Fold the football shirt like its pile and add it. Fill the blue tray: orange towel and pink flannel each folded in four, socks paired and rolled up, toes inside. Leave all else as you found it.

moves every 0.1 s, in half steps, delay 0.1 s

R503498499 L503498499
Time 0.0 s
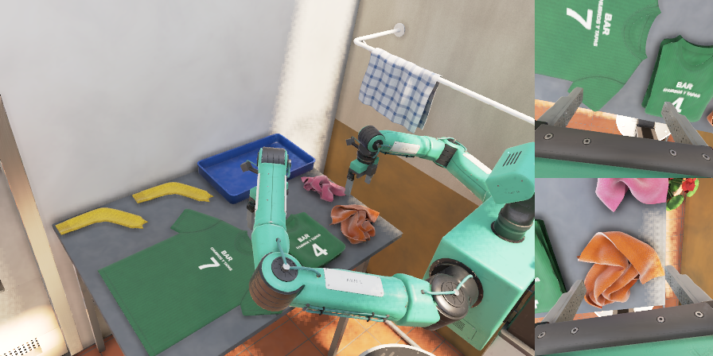C538 R605747553500600499575501566110e691716579 L517725484500600500575500566110e519683391

B500502500
B501508500
B502517500
B502525500
B503533500
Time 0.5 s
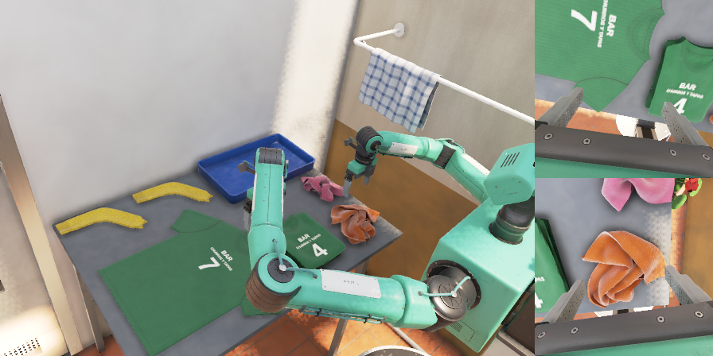C538 R600747549500600499575501566110e685716575 L512725480500600500575500566110e514683387

B504540500
B505546500
B505552500
B505557500
B506561500
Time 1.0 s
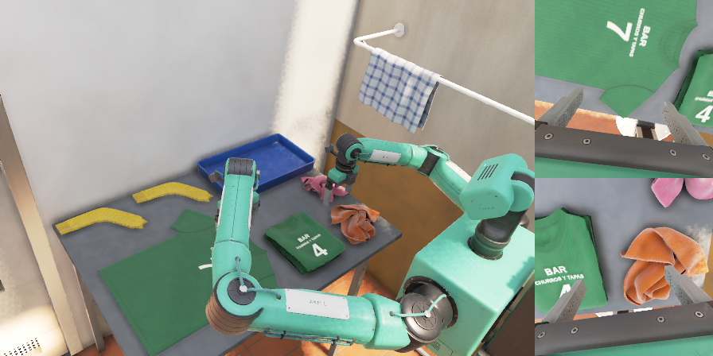C538 R581747536500600499575501566110e669716563 L493725467500600500575500566110e498683375

B506565500
B506568500
B507570500
B507570500
B507569500
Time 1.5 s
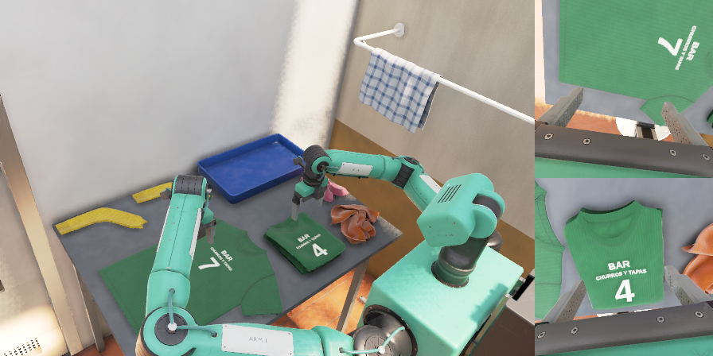C538 R547746511500600499575501566110e633716538 L460725442500600500575500566110e462683350

B506567500
B506566500
B506562500
B506558500
B505553500
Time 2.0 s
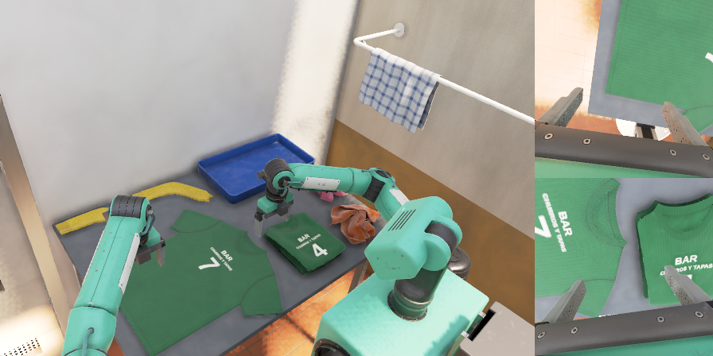C538 R521746492500600499575500566110e610716521 L434725423500600500575500566110e438683333

B505547500
B504541500
B503533501
B502526500
B502518500
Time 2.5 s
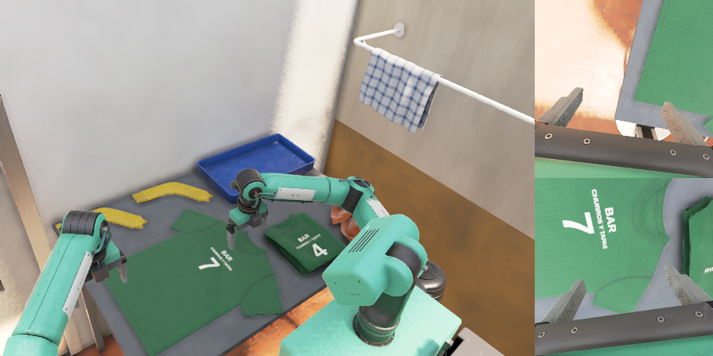C538 R502746479500600499575500566110e590716506 L415725410500600500575500566110e418683318

B501510500
hold
hold
hold
hold
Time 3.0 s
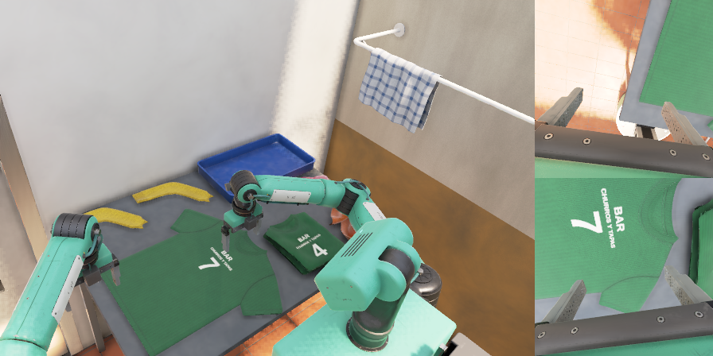C538 R500747477500600499575501566110e585716503 L412725408500600500575500566110e414683316

hold
R504498509500508500460 L501498505500494500460
R507498520500516500460e510486503 L503498515500486500460
R508500530500524500460e519470506 L504500525500478500460
R510500535500528500468e524466507 L501504531500472500470
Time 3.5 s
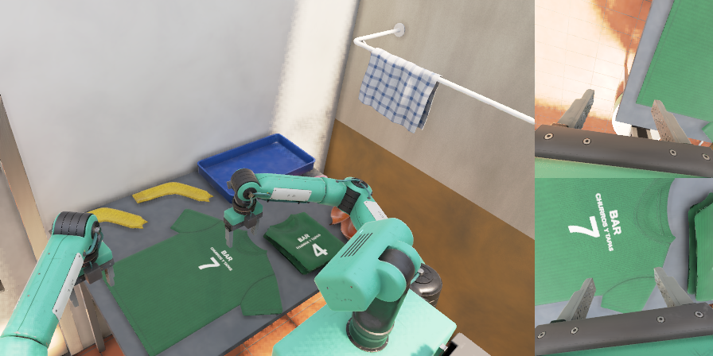C538 R500747481500600499582500557064e588713504 L412725411500600500568500573062e414683318

R509500537500532500500e520472505 L498506531500470500500
R504502537502532501500e512484502 L499508530500470500500
R504504537502532501500e512494502 L499510530502470501500
R504504534499532502500 L498512531501470503500
R504504534500530500500 L498514531499470502500
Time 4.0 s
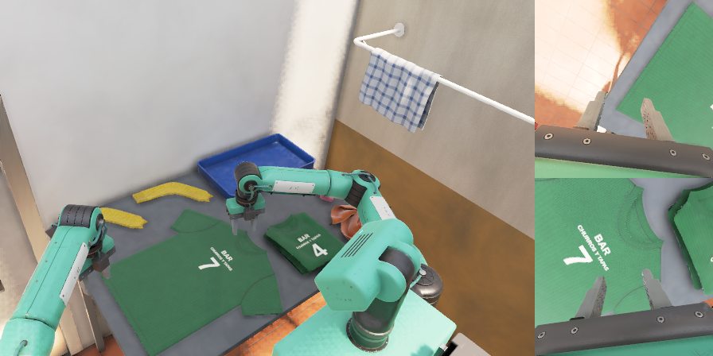C538 R501748490500600500595500533050e591708505 L411728419500600500547500588050e414682325

R502506533500530500500 L498516531500472500500
R502508533500532500500 L497522530500472500500e501500535
R500508532502532501500 L497524530500470500500
R497508533502532501500 L498524531502470501500
R496510532500532500500 L497526530502470501500
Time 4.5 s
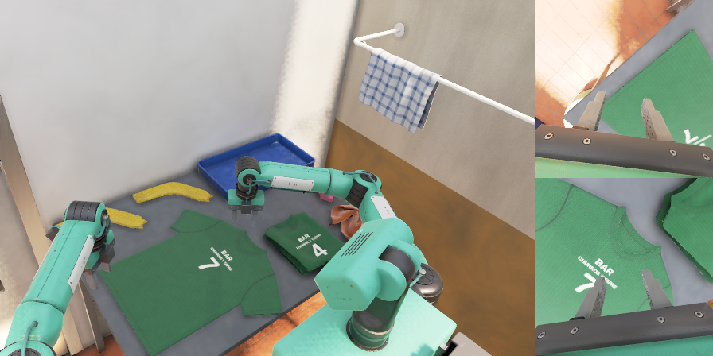C538 R501751501500600500600500500050e593709505 L410735429500600500518500598050e414683336

R495512529500530500500 L497528530500470500500
R495514529502530501500 L497530530500470500500
R495514529502532501500 L497532530502472501500
R493514528500532500500 L497532530502472501500
R490514526500530500500 L496534532500470500500
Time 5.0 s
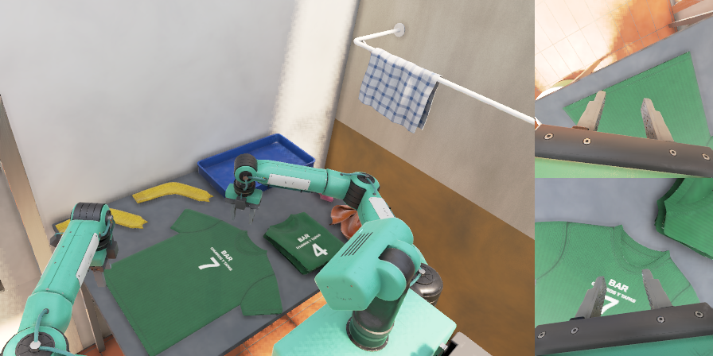C538 R499754509500600500596500473050e592710505 L409743437500600500493500600050e415686342

R490516526502530501500 L494536531500470500500
R490518526502532501500 L496538532502470501500
R488518525500532500500 L495538529502470501500
R487518523500532500500 L495538529500472500500e510516543
R485520522502530501500 L494540531500472500500e513514546
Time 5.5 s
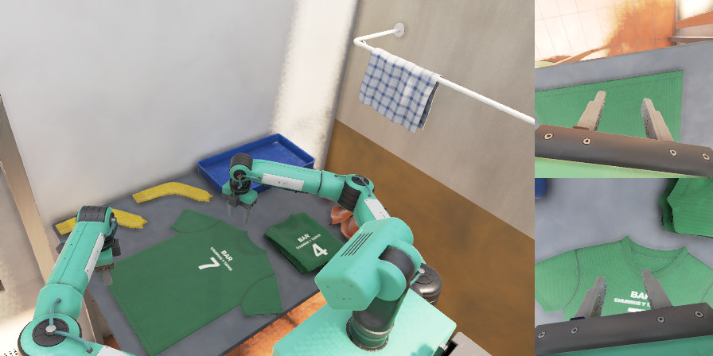C538 R495760517500600499582500443050e587713504 L407755447501600500462500592050e417691354

R483524522502530501500 L496544532501472503500e513522546
R483528522500528500500 L494546531501472503500
R485534519500524500500 L493552528500476500500
R487540515502520501500 L494554522500482500500
R489538512502514501500 L497546517502488501500
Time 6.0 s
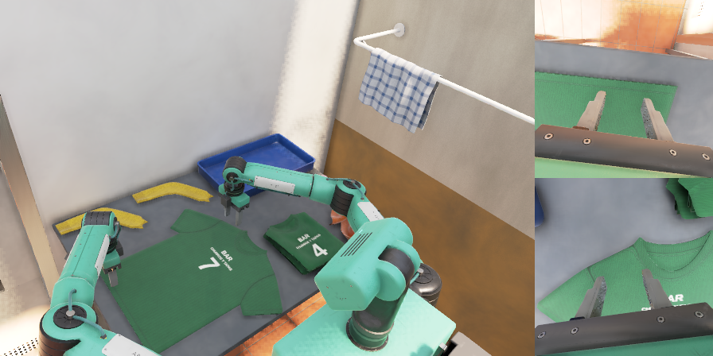C538 R491768522500600500567500426050e582716503 L405767455500600499442501582050e419696363

R493528508500510500500 L498532512502490501500
R496512502 L501516505
L502504501
R501498498 L501498498
hold
hold
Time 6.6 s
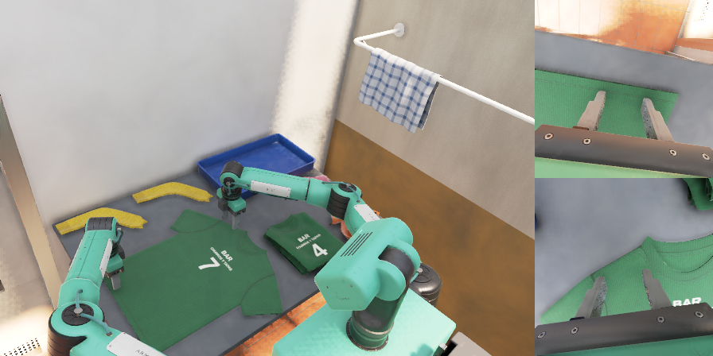C538 R489774524500600500562500422050e580718502 L404774457500600500438500578050e421701367

hold
R502496497 L502496497
hold
L502496497
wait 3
R501500498 L501500498
R502504497 L501504498
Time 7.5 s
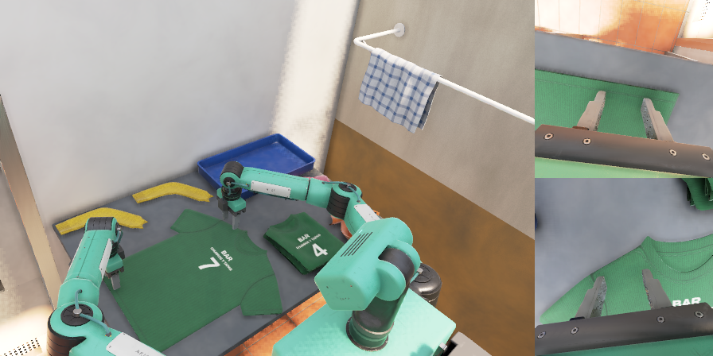C538 R489773524500600500562500422050e580718502 L404773457500600500438500578050e421701366

R500508496 L501508498
R499508497 L501510498
R499508497502502501500 L501510498
R499510497 L500508496
R499510497 L500508496
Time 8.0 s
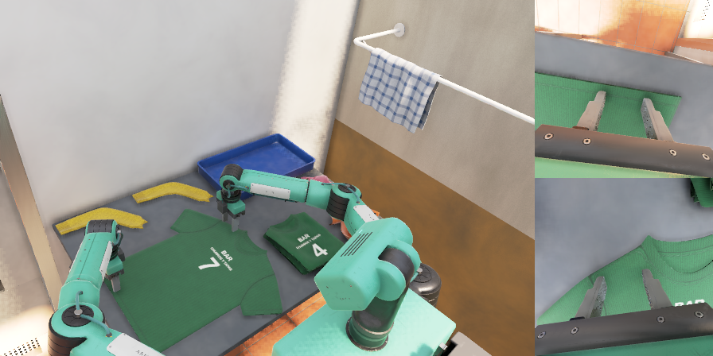C538 R489776523500600500562500421050e580719502 L404776457500600500438500578050e421702367

R499506497 L501506498
R499502497 L501504498
R501500498
hold
hold
R501498498
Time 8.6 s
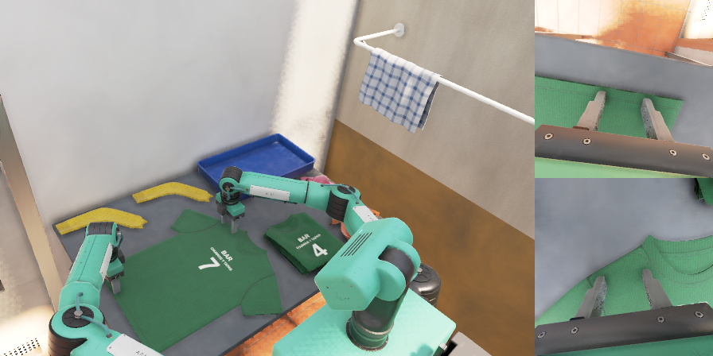C538 R488778523500600500562500421050e579720502 L404778457500600500438500578050e421703366

hold
R501500498 L501500498
R501504498 L501504498
R501504498 L501506498
R501504498 L501506498
R501504498
R500506500
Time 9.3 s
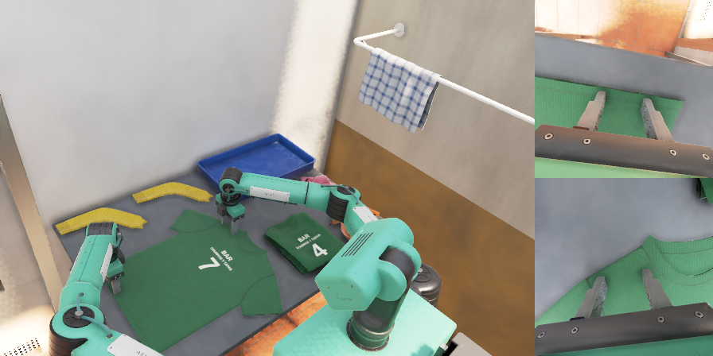C538 R488779523500600500562500421050e579721501 L404778457500600500438500578050e421703367

R500506500
R501504498
hold
R501500498
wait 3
R501500498
R501502498 L501504498
R501504498
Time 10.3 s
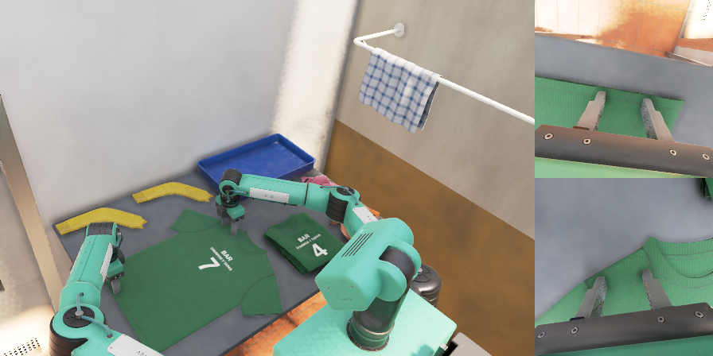C538 R488781523500600500562500421050e579722501 L404778457500600500438500578050e421703367

hold
R501504498 L501506498
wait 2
R501504498500500500490 L501506498500500500490
R501504498500500500490 L501506498500500500490
R502506501500500500495 L501504498500500500490
hold
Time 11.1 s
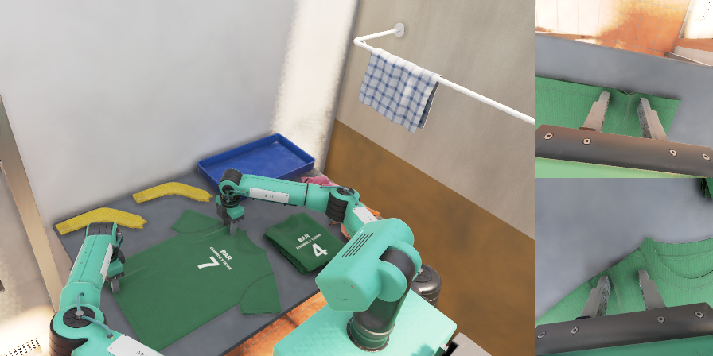C538 R488781523500600500562500421041e579722501 L404778457500600500438500578040e421703367

R503504499 L501506498
hold
hold
R501506498
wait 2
R501506498500500500490 L501506498500500500490
R501504498500500500490 L501506498500500500490
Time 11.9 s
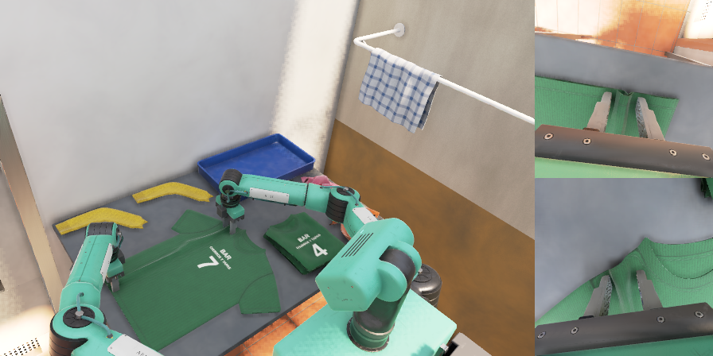C538 R488781523500600500562500421036e579722501 L404778457500600500438500578035e421703367

R502504501500500500496 L501506498500500500495
hold
R501506498
hold
hold
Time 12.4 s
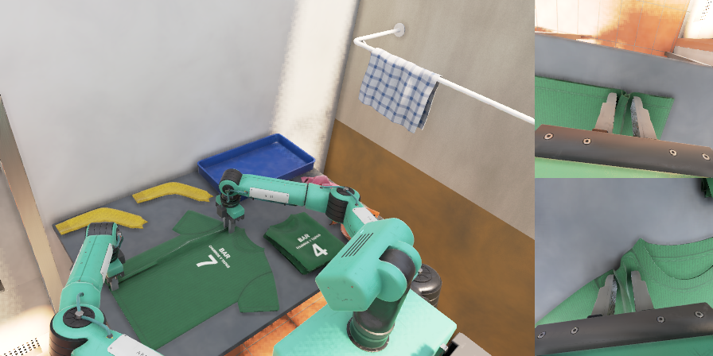C538 R488781523500600500562500421022e579722501 L404778457500600500438500578022e421703367

R503504499
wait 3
R501504498500500500490 L501504498500500500490
R501506498500500500490 L501506498500500500490
R501506498500500500490 L501506498500500500490
R503504499501500498494 L502506497500500500494
R503504499501500498494 L501506498500500500494
hold
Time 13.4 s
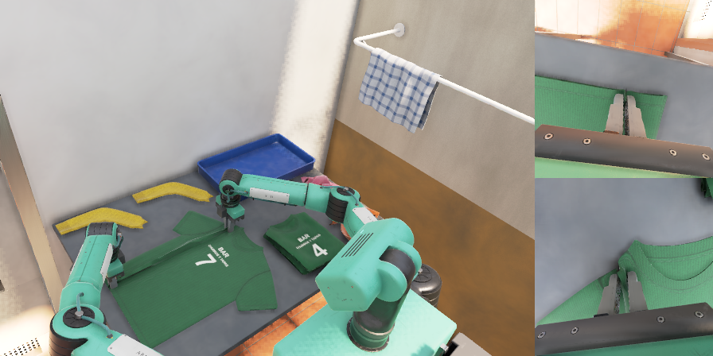C538 R488781523500600500562500421005e579722501 L404778457500600500438499578004e421703367

R503506499
hold
R503506499500500500500
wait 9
R501504498
hold
R503506499
L502504497
hold
L501506498
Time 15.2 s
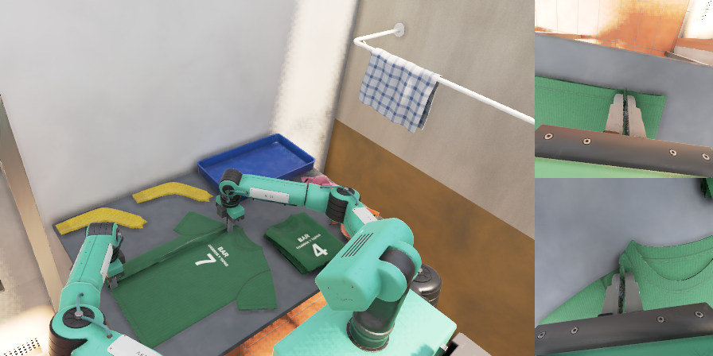C538 R488781523500600500562500421005e579722501 L404778457500600500438499578004e421703367

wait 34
R504494498 L503494495
R507480495 L503482490498500499500
R512466491 L505466487
R514454487 L509454484
R516452484500498500500 L514454483
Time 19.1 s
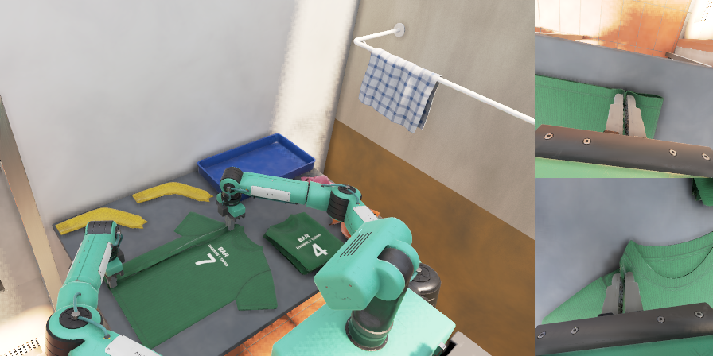C538 R489777522500600500562500421005e581720502 L404775456500600500438500578004e420701365

R515456481 L514456480
R517460478 L517458478
R520460477 L518460476
R521460475 L521460475
R520460472 L522460473
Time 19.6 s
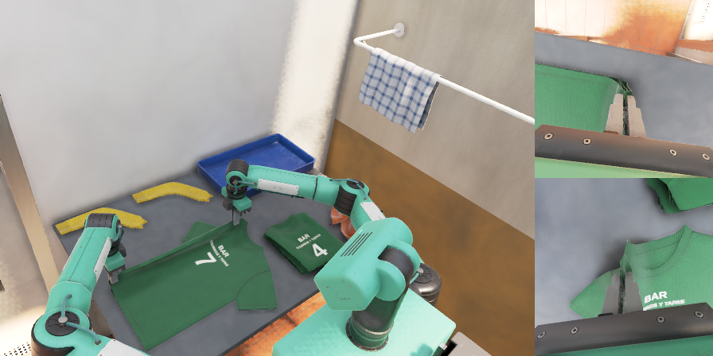C538 R494765517500600500563500422005e586716504 L408763450500600500438500578004e418695358

R523462472 L523462472
R523464472 L523464472
R523464472 L523464472
R523464472 L523464472
R523464472 L522462473e499478481
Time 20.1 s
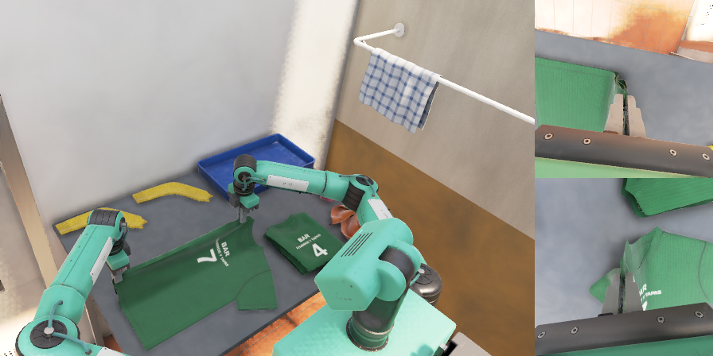C538 R499755510500600500562500422005e592712505 L414753443500600500438500578004e416689350

R523466472 L523464472
R524466470 L523464472
R524466470 L523466472
R524466470 L524466470
R524468470e512474502 L525468468
